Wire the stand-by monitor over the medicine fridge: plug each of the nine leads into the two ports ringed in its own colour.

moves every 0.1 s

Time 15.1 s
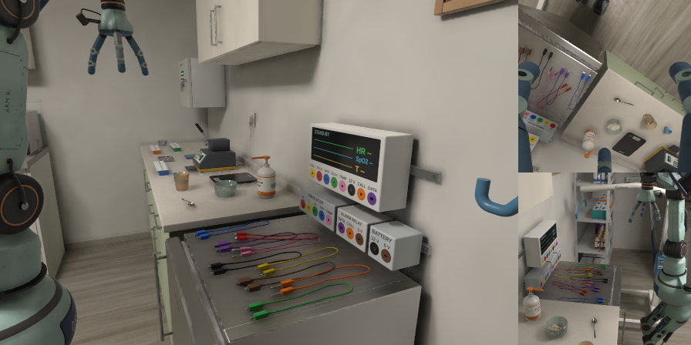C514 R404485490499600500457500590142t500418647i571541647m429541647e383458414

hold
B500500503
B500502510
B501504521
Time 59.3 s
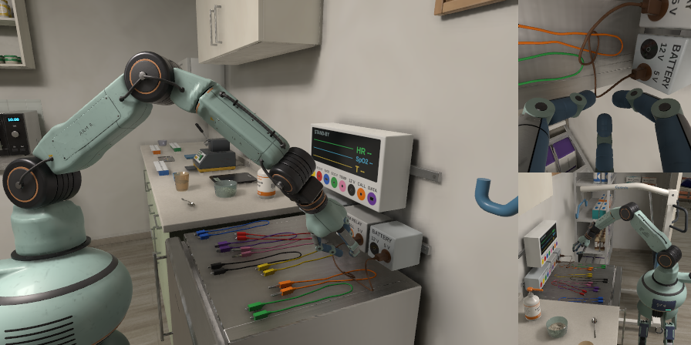C514 R551590429552583520585449490024t500480646i517509646m483510646e446493434

R483500490481479509500i502502501
R487501493485482508500
R486501493485479508500
R484501491485475510500
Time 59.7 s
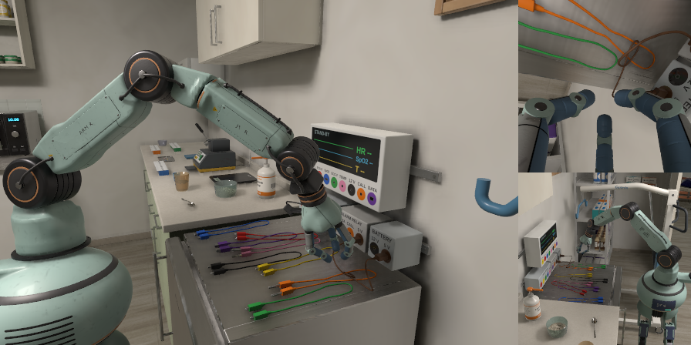C514 R543590426536592513588461529026t500479647i518510646m482510646e446493435

R482501490485472512500
R480502489484470513500
R480502490486470514500
R480502490488469515500
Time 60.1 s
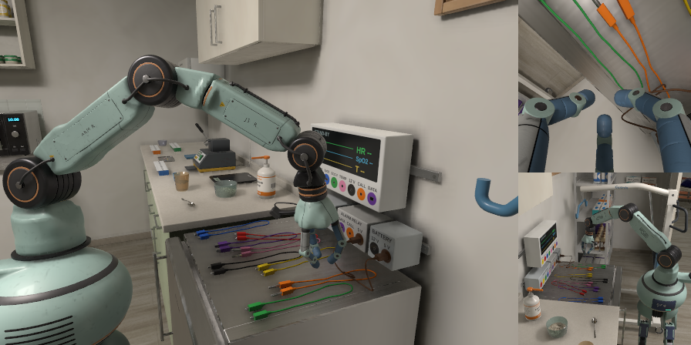C514 R534591421513599504569488571026t500479647i518511646m482510647e448495435

R481503490490468516500
R480504490492467518500
R479504490494468519500
R480504490496470518500
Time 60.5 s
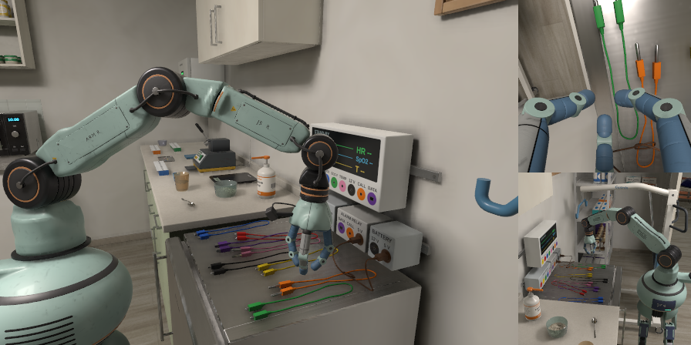C514 R525592416488599493527510596026t500479647i518511646m482510647e452501435

R481504490498471518500
R483504491500474517500
R486504493501479515500
R486505493501481514500
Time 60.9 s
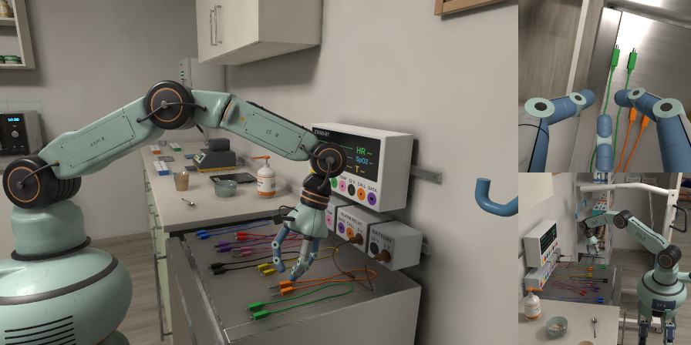C514 R517594412469594486487511599026t500479647i518511646m482510647e455507435

R484505492503478517500
R482507491505474521500
R481510490507473523500
R481513491509474524500
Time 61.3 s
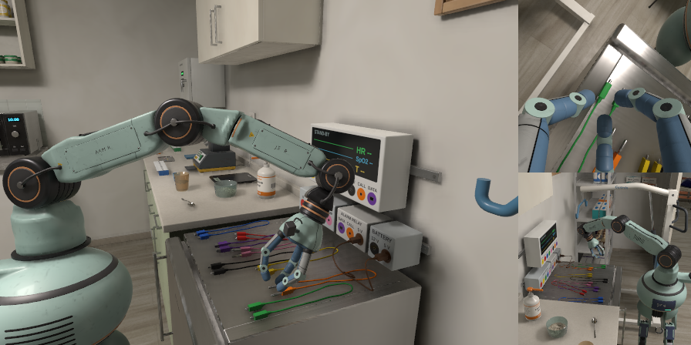C514 R508597408448582477450492586026t500479647i518511646m482510647e459516435

R484517493510477523500
R488522494509481520500
R493526497507486515500
R498526499505490511500
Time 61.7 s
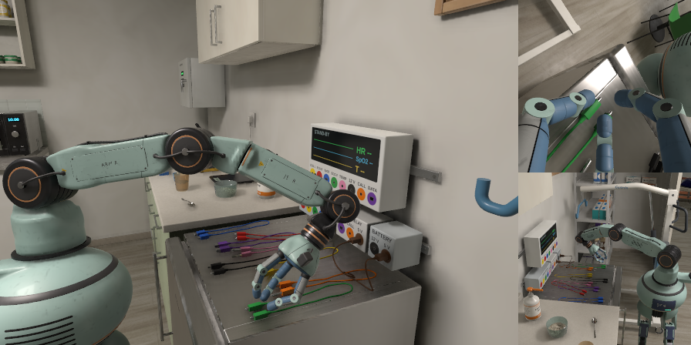C514 R504606405434570471435467568026t500479647i518511646m482510647e464531434

R500516500503495505500
hold
hold
hold
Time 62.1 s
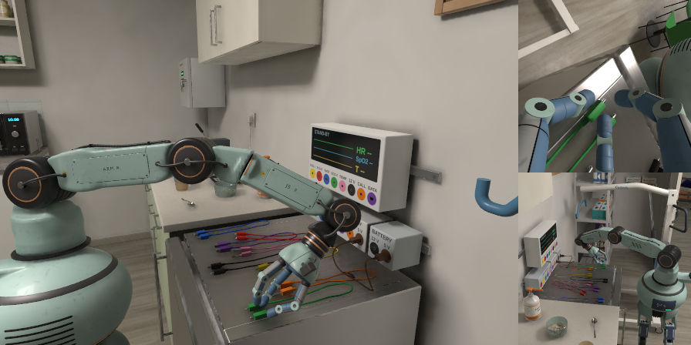C514 R504609405433568471434463566026t500479647i518511646m482510647e465537434

hold
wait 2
R499505506500501501500t500503499i498498499m503499499
R498510511t500506498i493496497m507496497
R498514509t500502499i498498499m503498499
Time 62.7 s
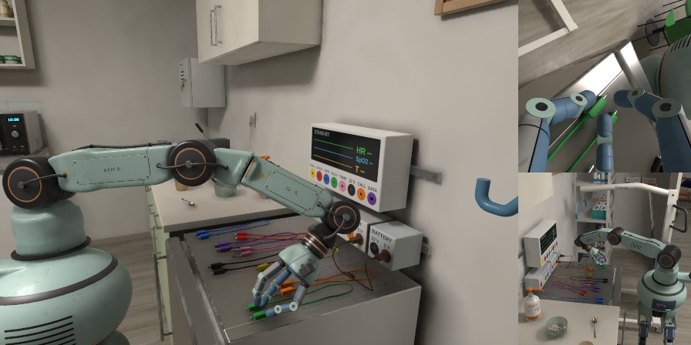C514 R503611408432568471435463566021t500482646i516509646m484509646e465538435

R499514503t500504498i494497497m506496497
R500509500t500502501i499500502m501499502
R501504500
Rt500496502m495502503
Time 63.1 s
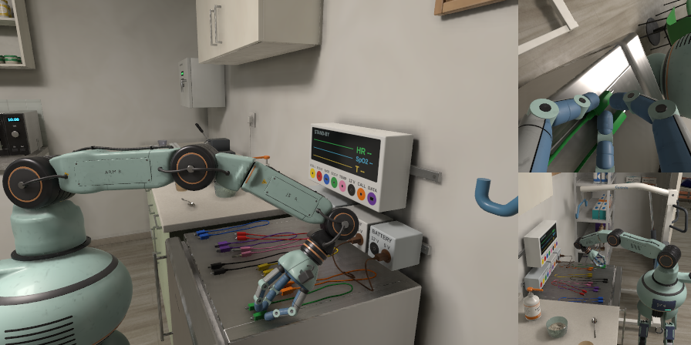C514 R503615409432568471435463566014t500485645i513508645m488507645e466541436

Ri497498501m495502501
R500501500t500503499i496498498m504497498
R500500500t500508497i492495495m510494495
R500494500t500511495i489493492m515491492
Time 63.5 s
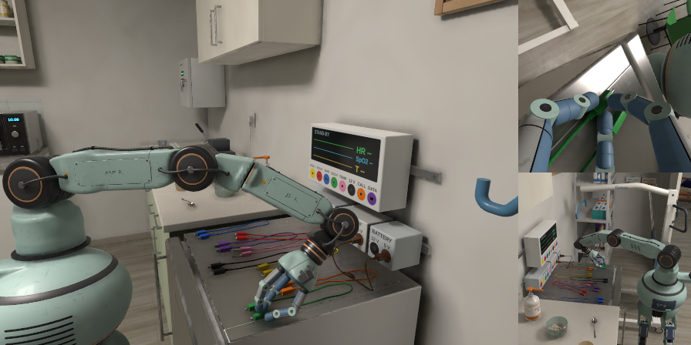C514 R503615409432568471435463566011t500485646i509506645m488508646e466541436

R500486500t500506497i495497497m508494496
R500482500t500503499i502501501m502495499
R500483500t500504499m502494498
R500490500t500505498i501501501m504492497
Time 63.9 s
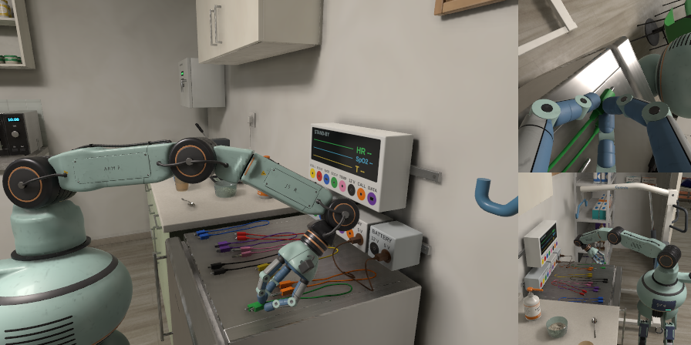C514 R503609409432568471435463566007t500486646i507504643m490508646e465536436

Rt500503499i502501501m502494498
R500500500
hold
Rt500504498m502495498
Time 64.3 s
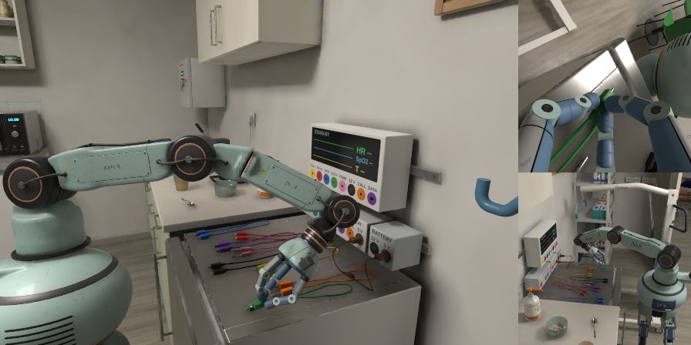C514 R503608409432568471435463566009t500485646i508504643m489507646e465536436

hold
R500498500499501499500
R500487500497504495500
R501476501495509490500
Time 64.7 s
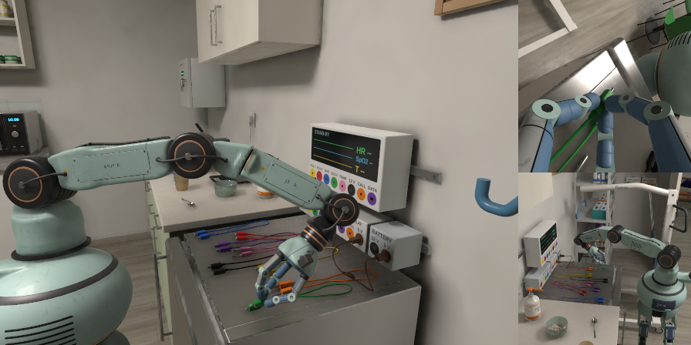C514 R504606409434569472436466569009t500485646i508505644m489507646e464532436

R505474508492515484500i499500500m503494497
R509478515489520480500
R511484520489523479500m502494498
R512489522490524479500
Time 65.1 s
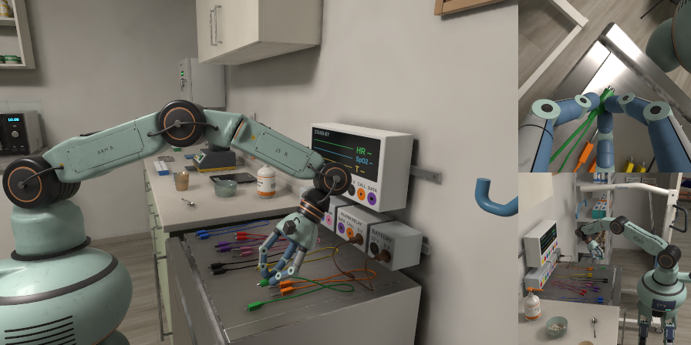C514 R506597413445580476449490585009t500485646i508505644m489507646e459515438

R513492523492525479500i501500500
R513493523494527479500
R513494523495527480500t500505498i499499500m505494497
R513494524496528480500t500506497i497499499m506494496
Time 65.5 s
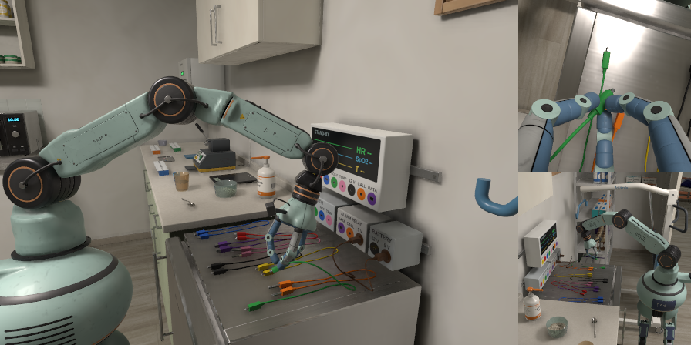C514 R512594424465592484486512598009t500485646i508505644m488507646e454504442

R513495524498528481500t500505498i499499500m505494497
R513495524500529482500t500506497i498499499m506494496
R513495524502529482500t500507497i498499498m507492495
R513495523503528483500t500508496i496498497m508492494
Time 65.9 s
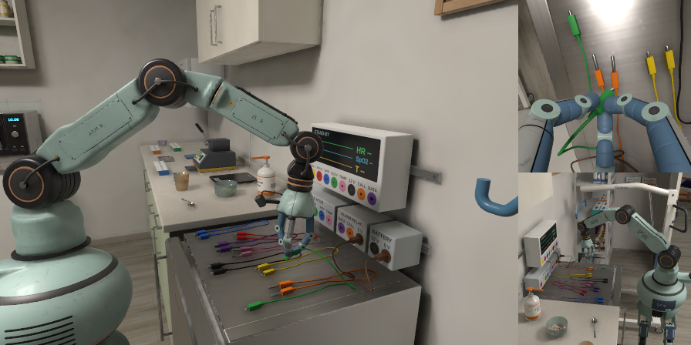C514 R520592436489599493538511592007t500486646i506503643m489507646e448494446

R511496519503524487500t500509496i496498497m509491494
R508497515504519490500i496498498m510490494
R505498508503511494500t500506497i502501501m505492496
hold
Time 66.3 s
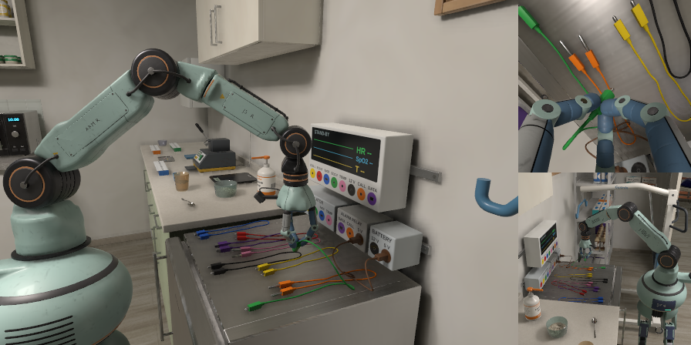C514 R524591443503600498563499577005t500486646i503502641m489507646e444490448

hold
R500500500t500504498i503501502m503493497
Ri503502502m502494498 B501500500
B508500500
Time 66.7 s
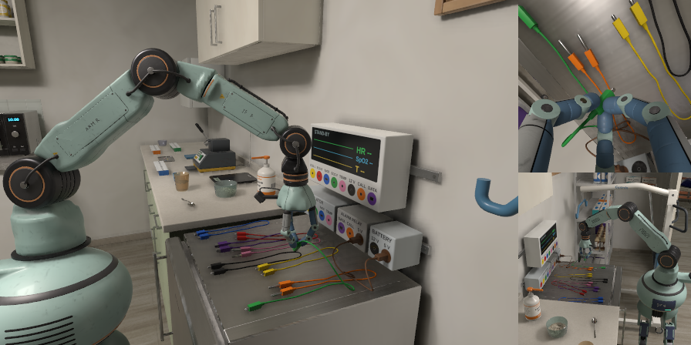C514 R524591443504600499563499577008t500485646i506504643m489507646e444490448

B521500500
B535500500
B548500500
B556500500
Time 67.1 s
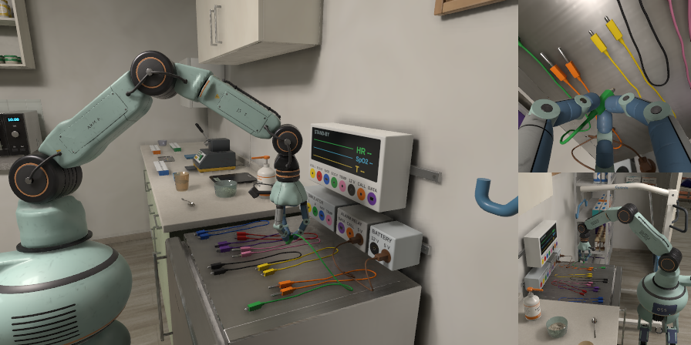C514 R520591452503600499563499577009t500485646i508505643m488507646e439490461

B558500500
B556500499
B551500499
B541500500
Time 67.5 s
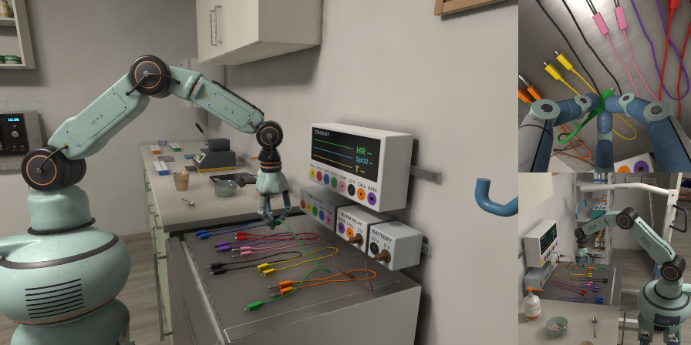C514 R509591478504600498563499577009t500485646i508505643m488507646e430490484

B528500500
B513500500
hold
hold
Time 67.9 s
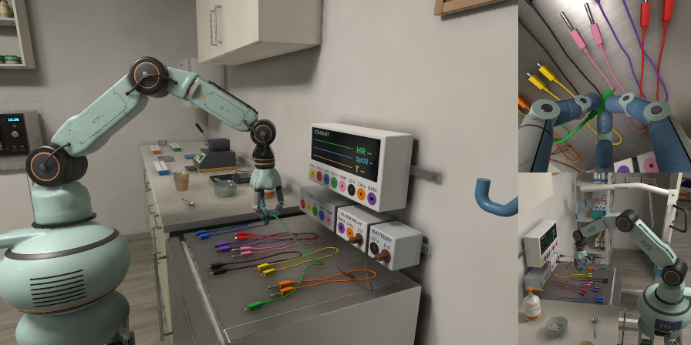C514 R506591486504600498563499577009t500486646i508505643m488507646e427490491

hold
hold
hold
hold
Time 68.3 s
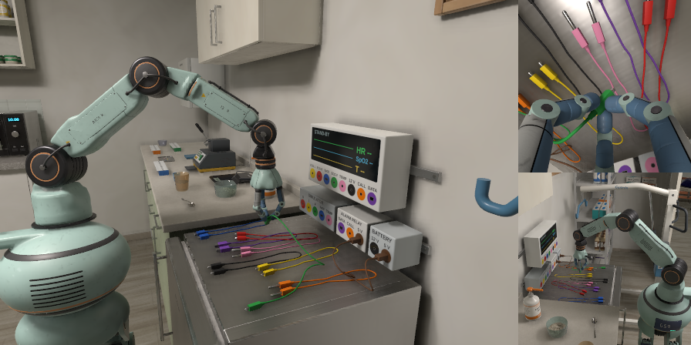C514 R506591485504600498563499577009t500485646i508505643m488507646e427490491

hold
R504500506502508496500
R508501513505517492500
R510502518507524489500
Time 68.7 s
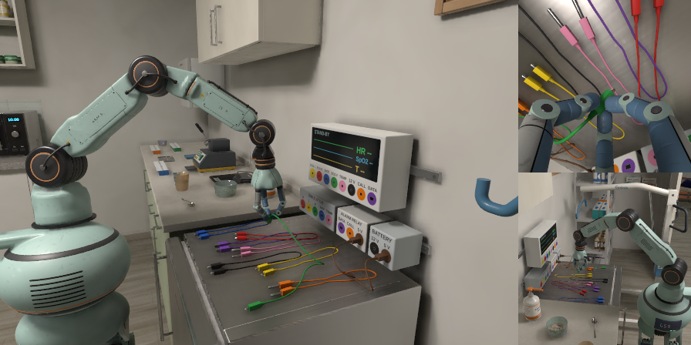C514 R508591487508600500570495572009t500486646i508505643m488507646e426489491

R512503521510528487500
R513502523512530487500i500499500
R514502522514530487500i498499499m505493496
R514502522515529488500t500506497i497498498m506492495
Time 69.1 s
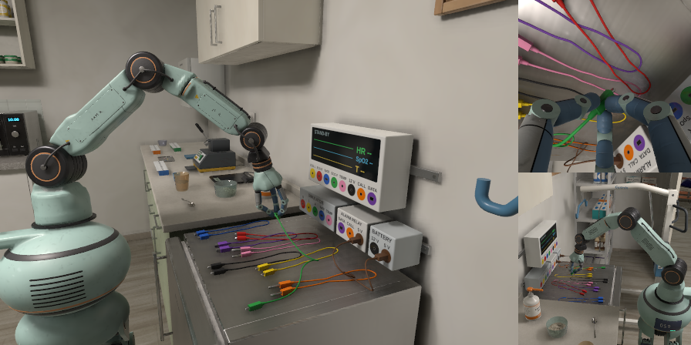C514 R514592496527596508590472534009t500486646i508505644m488507646e423486494

R514502523517528489500t500507497i496498498m508491495
R513503523518527489500t500508496i496497497m508491494
R513503521519525490500t500509496i496497498m510490494
R511502517517519492500i497498498m509490494
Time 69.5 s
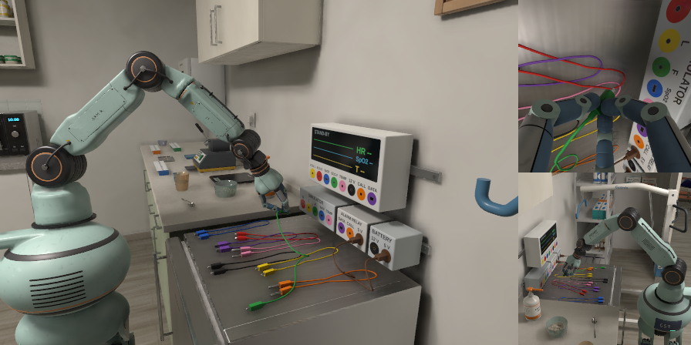C514 R521593507549585516586454480005t500486646i504502641m489507645e422486498

R510502514514515493500
R509502512512513494500t500508497i500501501m507491495
R508502511511511496500t500506497i503502502m505492496
R508501510511510496500
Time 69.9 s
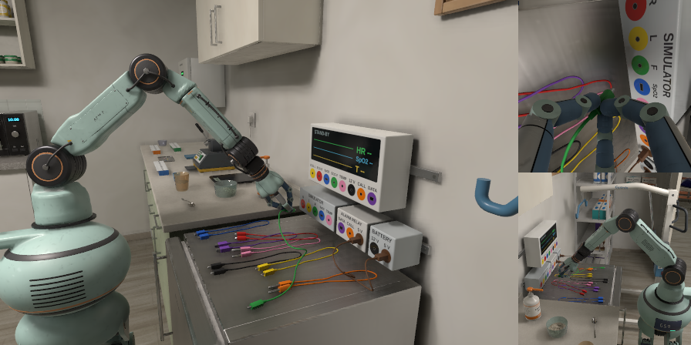C514 R525594512560578520576453455005t500486646i503502641m489507646e423488500

R509501510511509496500t500505498i504502502m503493497
R509502510511509496500t500504498i503502502m502495498
R511503510512509495500
R516505509512508494500
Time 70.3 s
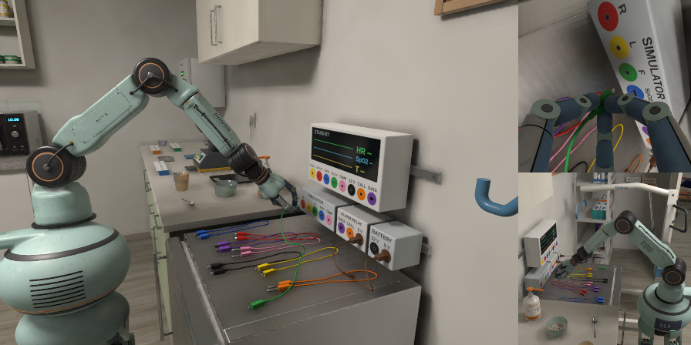C514 R529595517567570523566458437009t500485646i507504644m488507646e425490501

R520507508510507494500
R519508505507505495500i500500499m503494497
R515507501t500505498i499499499m505493497
R509505500501501499500t500504499i501500500m503494498
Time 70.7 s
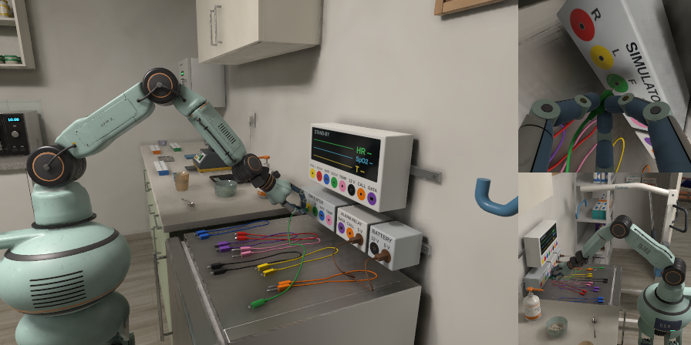C514 R536598519573564525558461429009t500486646i507504643m488507646e430497502

R503501500
hold
Rt500504498
hold
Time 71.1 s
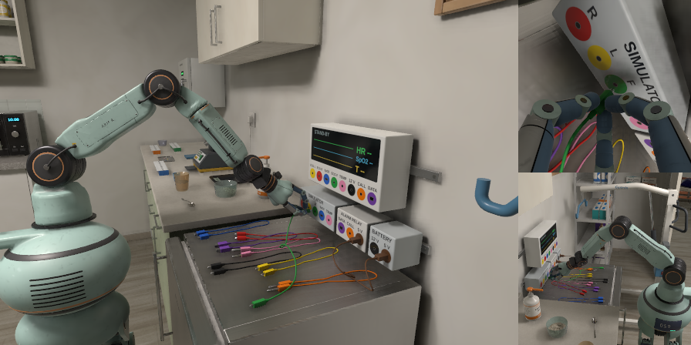C514 R538598519573563525558461428009t500485646i508504644m488507646e431498502

hold
hold
hold
R500500499
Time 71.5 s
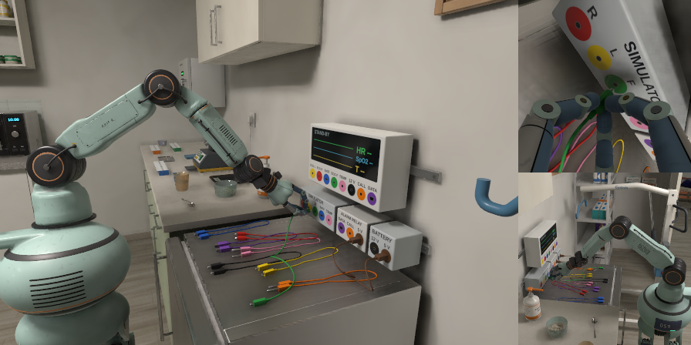C514 R538598519573563525558461428009t500485646i508505644m488507646e431498502

hold
R500500499
hold
hold
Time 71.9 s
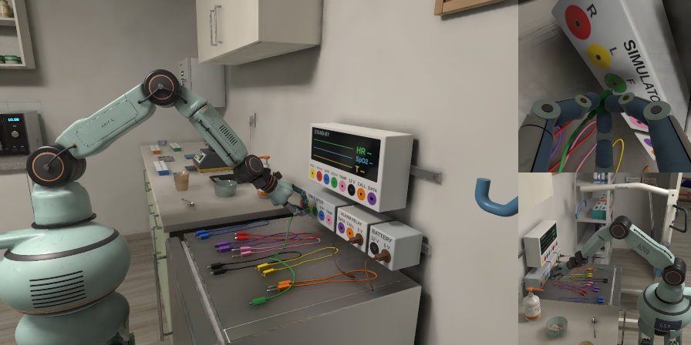C514 R538598519573563525558461428009t500485646i508505644m488507646e431498502

hold
hold
hold
hold
